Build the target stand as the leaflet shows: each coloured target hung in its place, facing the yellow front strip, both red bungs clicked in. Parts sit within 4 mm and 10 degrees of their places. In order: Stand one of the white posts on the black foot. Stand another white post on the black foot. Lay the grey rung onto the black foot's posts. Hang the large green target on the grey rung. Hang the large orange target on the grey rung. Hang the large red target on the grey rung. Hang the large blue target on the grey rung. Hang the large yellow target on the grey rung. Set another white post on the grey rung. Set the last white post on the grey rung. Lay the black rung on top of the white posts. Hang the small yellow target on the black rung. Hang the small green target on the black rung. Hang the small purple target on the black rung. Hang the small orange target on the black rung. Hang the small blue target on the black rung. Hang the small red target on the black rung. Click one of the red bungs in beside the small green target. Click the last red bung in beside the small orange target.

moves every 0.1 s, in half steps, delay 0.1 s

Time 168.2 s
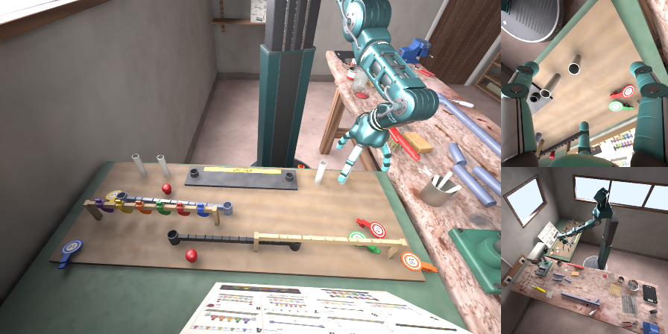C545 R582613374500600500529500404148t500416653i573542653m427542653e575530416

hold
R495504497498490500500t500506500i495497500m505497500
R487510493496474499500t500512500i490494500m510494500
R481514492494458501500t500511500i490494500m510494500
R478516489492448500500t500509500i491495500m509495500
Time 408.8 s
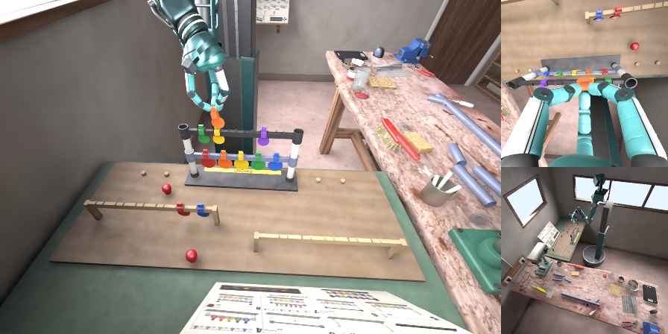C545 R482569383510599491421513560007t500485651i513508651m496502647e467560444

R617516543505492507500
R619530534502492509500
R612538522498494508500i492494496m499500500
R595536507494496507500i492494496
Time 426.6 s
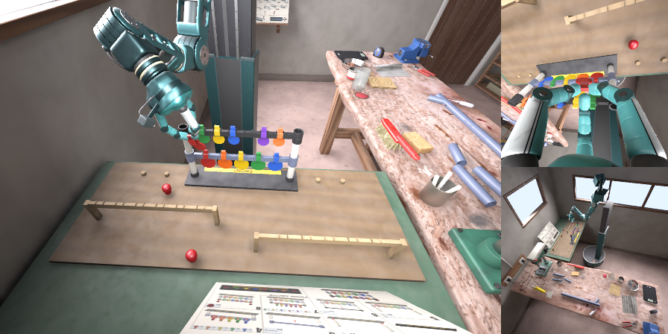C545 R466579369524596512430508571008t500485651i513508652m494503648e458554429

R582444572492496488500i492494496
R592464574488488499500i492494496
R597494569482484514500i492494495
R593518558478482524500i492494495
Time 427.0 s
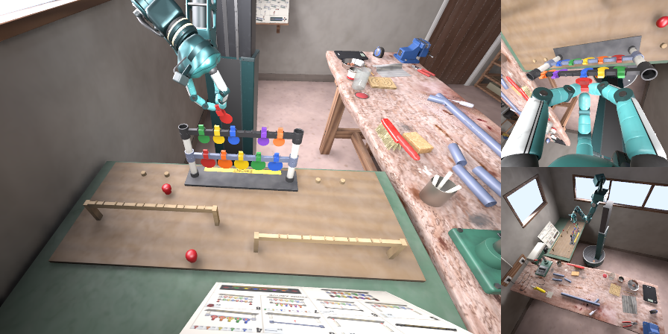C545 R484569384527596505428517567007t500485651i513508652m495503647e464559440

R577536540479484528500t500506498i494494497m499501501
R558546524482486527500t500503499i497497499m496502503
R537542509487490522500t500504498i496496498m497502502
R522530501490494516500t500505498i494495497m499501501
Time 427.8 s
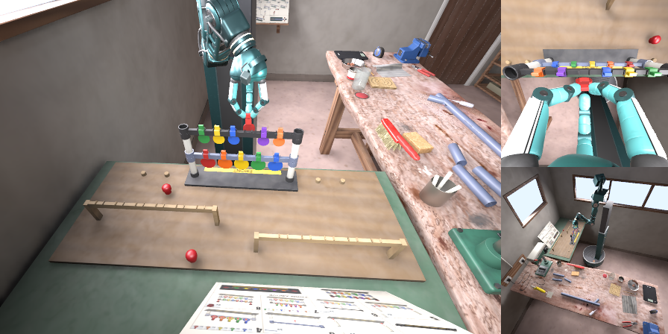C545 R502581391500599488416506555011t500485651i514508652m492505650e472563459

Ri498496498
Ri498496499
Ri498496499
Ri498496499
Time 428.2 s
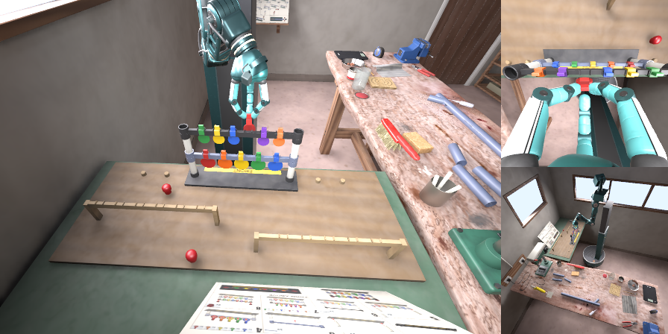C545 R502581391500599488416506555012t500485651i514508652m491505650e472563460

R500502500t500503499i497495498
R499508494503500503500i497495498
R498514489505500503500i497495498
R500516484506500501500i497495498
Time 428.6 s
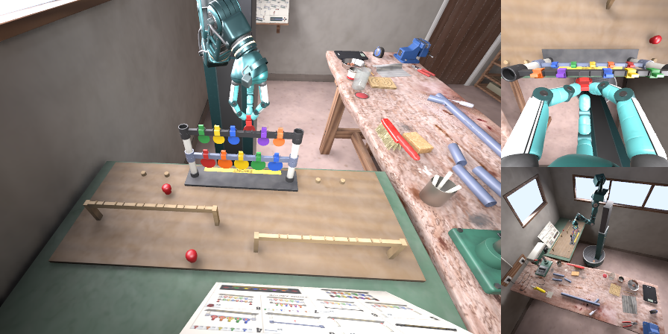C545 R502582391499599490416504555012t500485651i514508652m491505650e472563459

R500516482504500501500i497495498
R500518490i497495498
R500520498i497495498
R499518504i497495498
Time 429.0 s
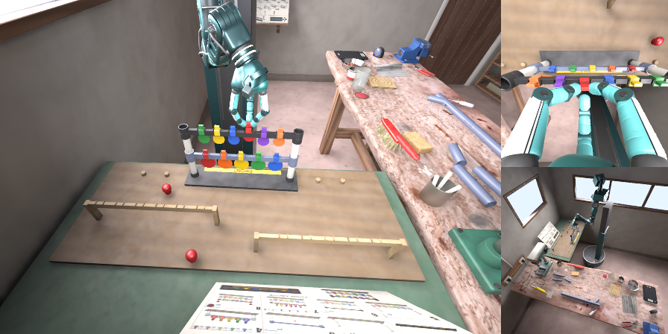C545 R502586388498600492416503555012t500485651i514508652m491505650e473563457

R499514504i497495498
R500508502i497495498
Ri497495498
Ri497495498
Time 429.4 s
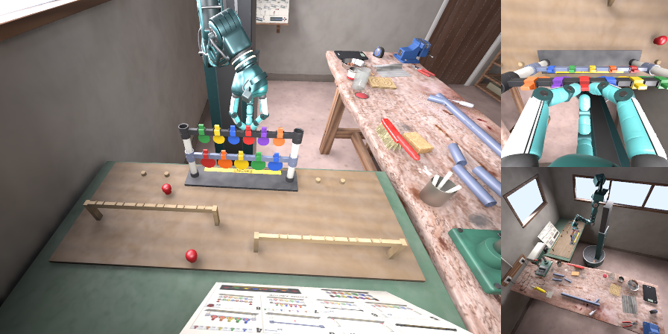C545 R501589389498600492416503555012t500485651i514508652m491505650e472563459

Ri497495499
Ri498497499
R500502500t500501500i499499500
Rt500499500i501500500
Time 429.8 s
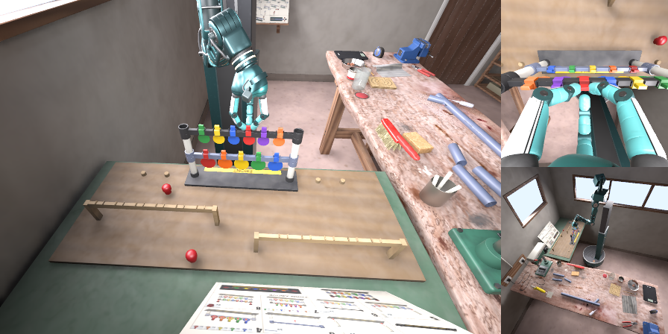C545 R502589388498600492416503555012t500485651i514508653m491505650e472563459

Rt500499500i501501500m499501500
R500498500t500498500i502501500m498501500
R500482500t500498500i503502500m497502500
R498462498500504500500t500494500i506503500m493504501
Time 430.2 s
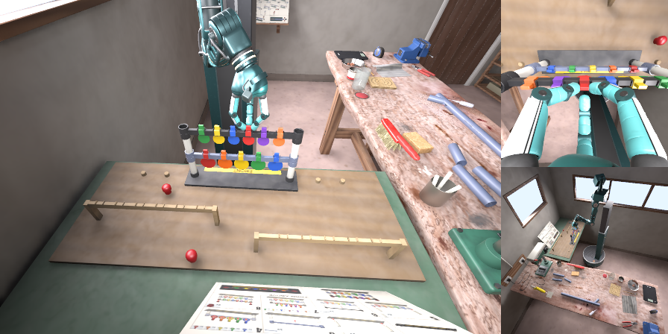C545 R502588389498600492416503555015t500482652i515509653m489506650e472563459

R489440495502512498500t500489500i510506500m487507502
R476430490505522497500t500489500i510506500m487508502
R457438482508534494500m490506501
R438456474510546492500t500496500
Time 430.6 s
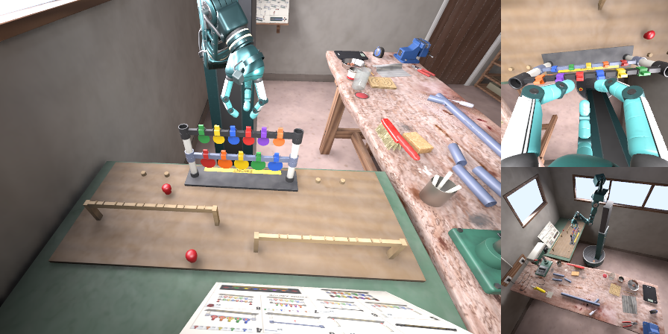C545 R498575387499600494424503565039t500471652i525514652m477513652e473562452

R419484467512552491500
R408512462512554492500
R402542461509550496500
R401564465506546499500
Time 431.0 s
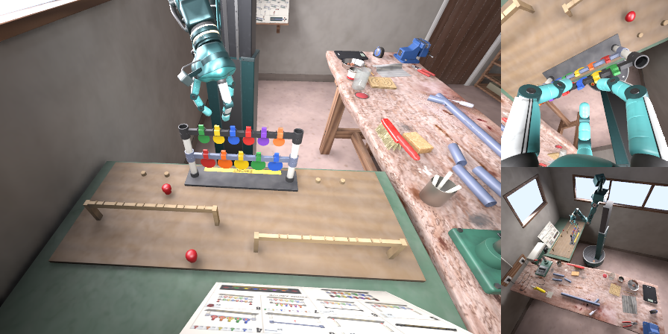C545 R480574380506600502454501589046t500469652i527516653m474515652e470561444

R404578472504540501500
R409586477503534503500
R414594480501528506500
R420600484498524508500
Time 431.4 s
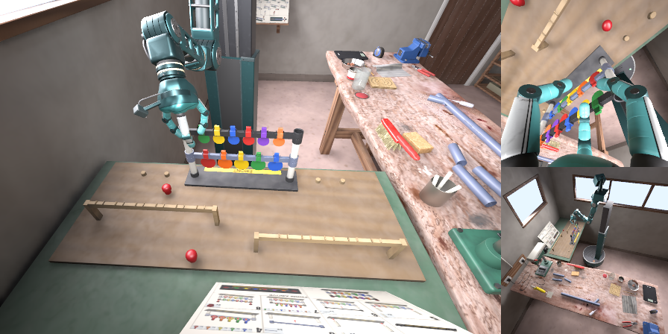C545 R460591374507600505481497598046t500469652i527516653m474515652e466561446

R423602488496522507500
R426602491494520507500
R438592494494516507500
R448580496496512507500
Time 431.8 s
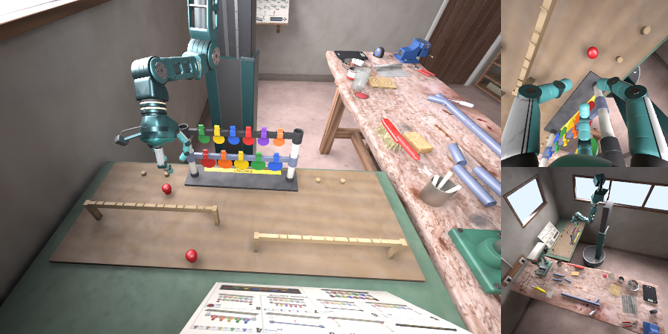C545 R443612371504600502498498600046t500469652i527516653m474515652e464561449

R462560497496510507500
R473542500497506505500
R484526500497504503500
R492516500
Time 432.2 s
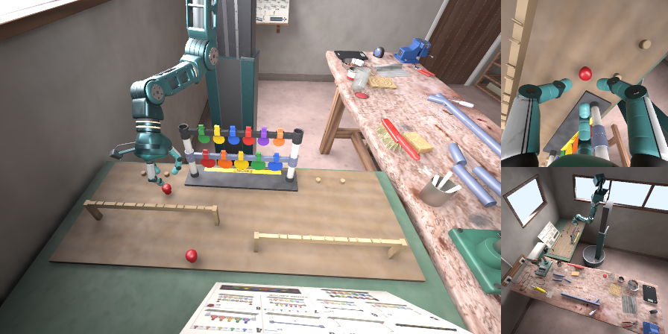C545 R435624371501600500505499600046t500469652i527516653m474515652e463561448

R496508501
R498506502500500500500
hold
hold
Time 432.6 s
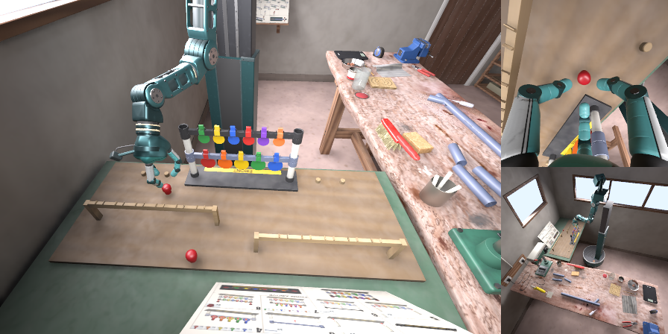C545 R434626371500600500505500600046t500469652i527516653m474515652e462561448

hold
R500522500
R498546502
R498550502
R498542500
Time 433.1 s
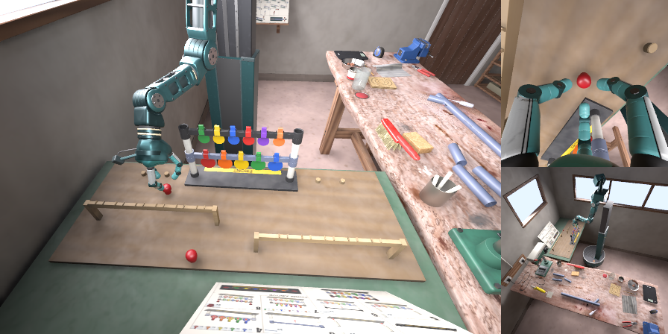C545 R434631371500600500505500600046t500469652i527516653m474515652e462561448

R500532500
R500522500
hold
R500502500
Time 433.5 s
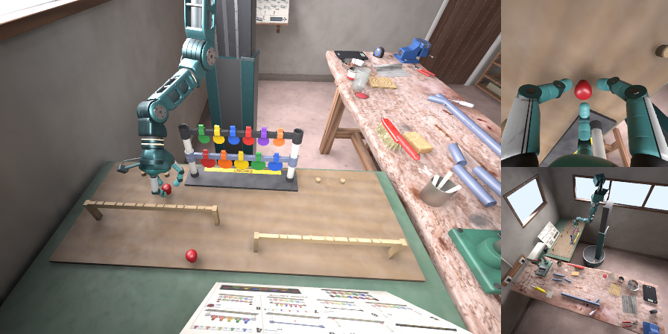C545 R434638371500600500505500600046t500469652i527516653m474515652e461561446

hold
hold
Rt500505500i495497500m504498500
Rt500510500i490494500m509495500
Rt500511500i489494500m510494500
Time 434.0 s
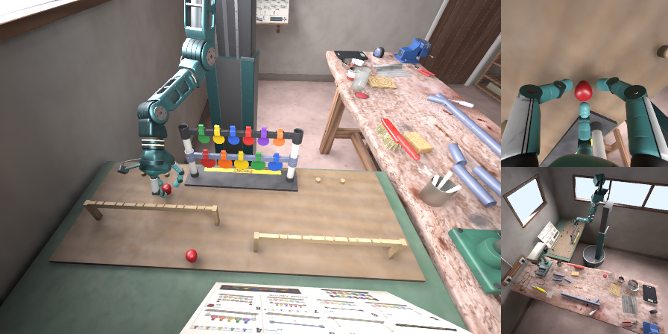C545 R434638371500600500505500600041t500471652i525514653m475514652e461560446

Rt500501500i497498499m502499499
Rt500506498i492495496m508495497
Rt500510496i487492493m513493494
Rt500513495i484491492m516491492
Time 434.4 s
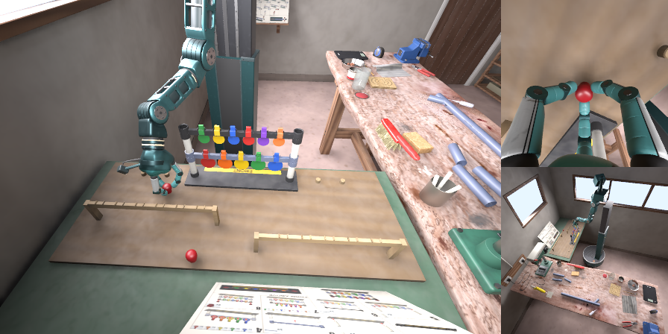C545 R434638371500600500505500600026t500478652i518510652m482510652e461561446

hold
R500490500
R500472500
R500450500
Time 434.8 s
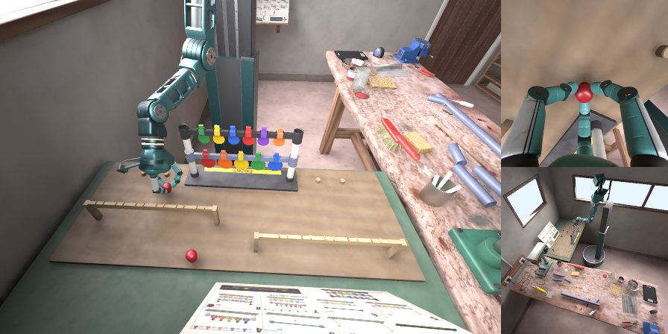C545 R434637371500600500505500600024t500479652i517510651m482510651e461561446

R500428498498500500500
R502408500496500499500
R505390503496498499500
R508378508496496499500
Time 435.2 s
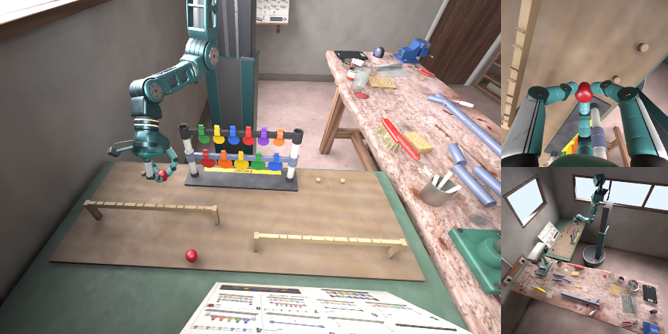C545 R434620371500600497505503600024t500479652i517510651m482510651e463561449

R515374516497496497500
R527378525498492498500
R541386536500484500500
R551406547504480501500
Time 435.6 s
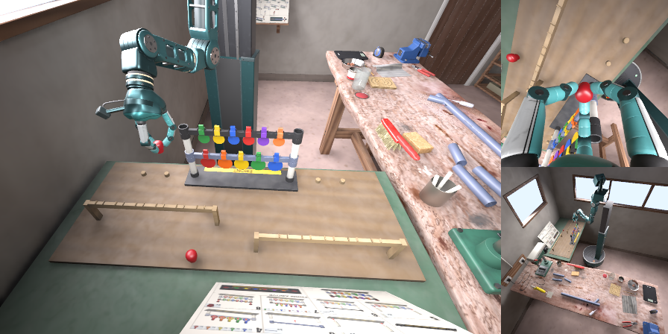C545 R439593375501600494500506600024t500479652i517510651m482510651e463562451

R556434550506478501500
R553462545508478500500
R543482537508482500500
R529494525506488499500
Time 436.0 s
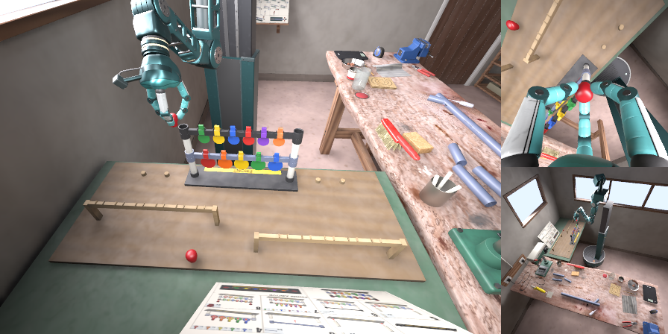C545 R450580385500600498485503599024t500479652i517510651m482510651e465562453

R519500517504492499500
R510500509
R507500504
hold
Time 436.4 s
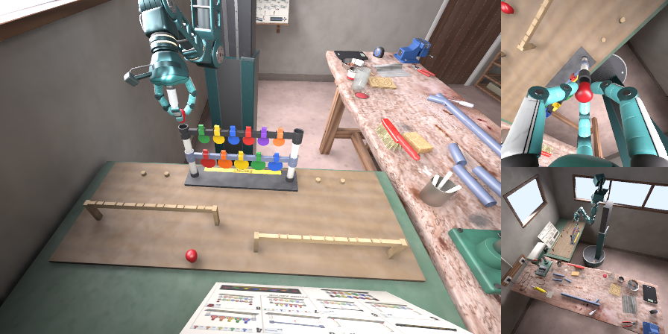C545 R453580388500600500480500598024t500479652i517510651m482510651e466563455

hold
R500500500
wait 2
R500512502498498502500
R500524502
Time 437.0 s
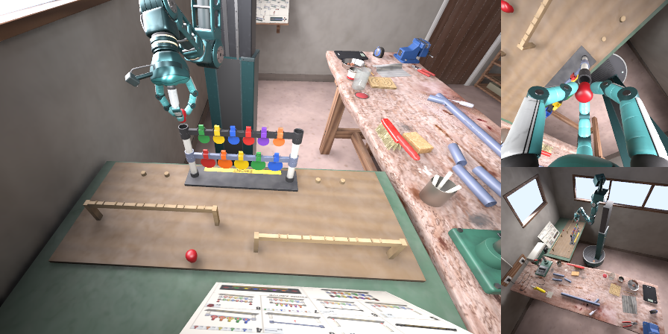C545 R454580389500600500480500598024t500479652i517510651m482510651e467563455

R500524502498500502500
R500520500
R500518500
R498516500
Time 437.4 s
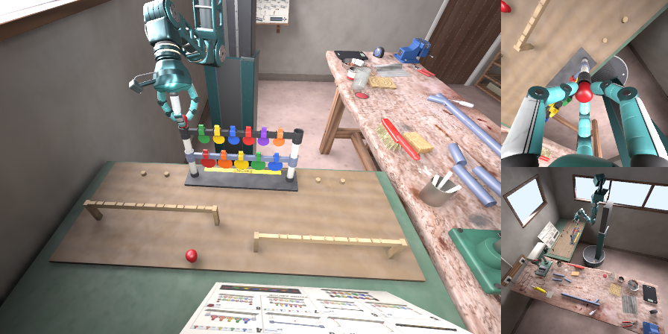C545 R454585389500600498479502598024t500479652i517510651m482510651e468563460

R500510500
hold
R500506500
hold
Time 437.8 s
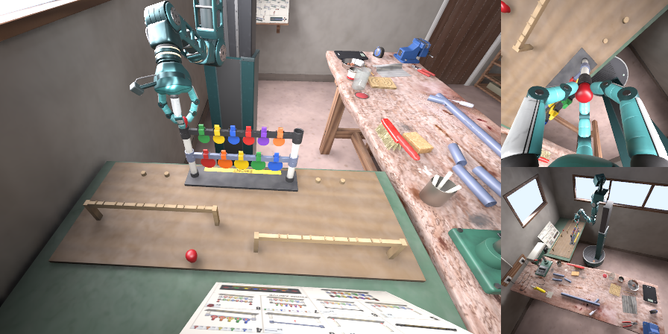C545 R454586389499600498479502598024t500480651i517510651m483510651e468563460

Rt500508497i489495495m512494495
R500504500t500503499i496498499m504498499
Rt500499500i501500500m499500500
R500504502t500499500
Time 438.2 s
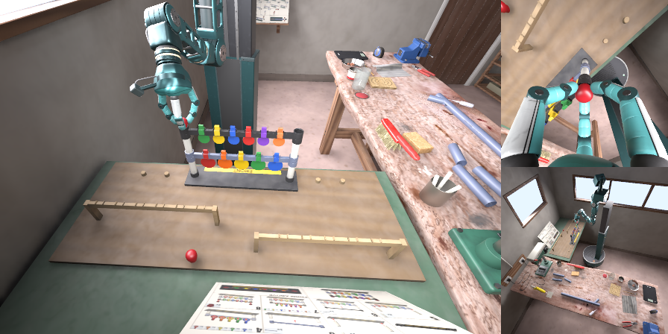C545 R454587388499600498479502598025t500479652i517510652m482510652e468563461

R500506502t500498500i501501500m499501500
R500518500502500498500t500498500i502501500m498501500
R500532498504500499500t500494500i506503500m495503500
R500550498t500488500i511507500m490506500
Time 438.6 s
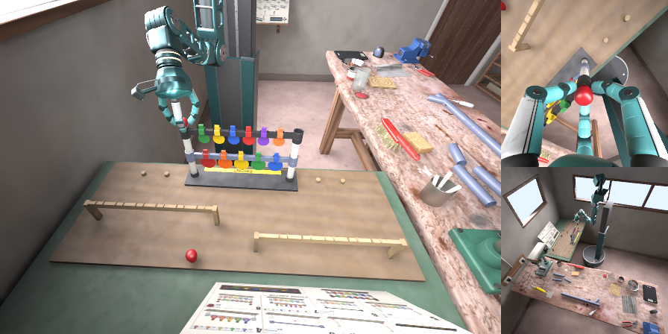C545 R454590389500600499479501598030t500476652i519511652m480512652e469563461

R500564500m490506500
R502564500i507504501m493504501
R500556500
R500542500
